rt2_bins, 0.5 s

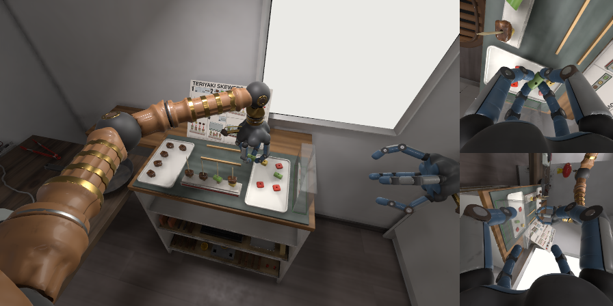R 561 -392 260, 12 94 -33, 73 14 67, 112, tips 0 -66 179, 66 0 179, 0 66 178, -66 0 178. L 727 -7 138, 1 0 -100, 47 88 0, 31, tips 0 24 180, 19 0 177, 1 -26 180, -19 0 177. Base. Head 7 45. Camera 118 6 758, 70 9 -71, 12 -99 0

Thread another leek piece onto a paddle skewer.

0 128 128 128 128 128 128 109 128 128 128 128 128 128 128 128 128 128 128 128 106 216 159 128 128 118 234 128 128 128 129 128 129 128 128 128 127 128 128 128 128 128 128 128
